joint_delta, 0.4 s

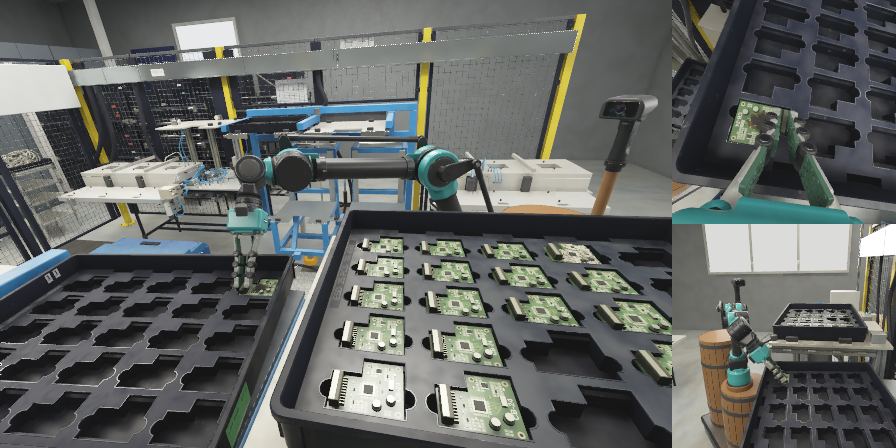R joints 21 26 84 37 79 -75, 955 -165 1179, 39 48 -79, 77 -63 0, 10. Camera 1073 429 1583, -48 -76 -44, -83 56 -6

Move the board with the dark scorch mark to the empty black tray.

R500502499500501501511
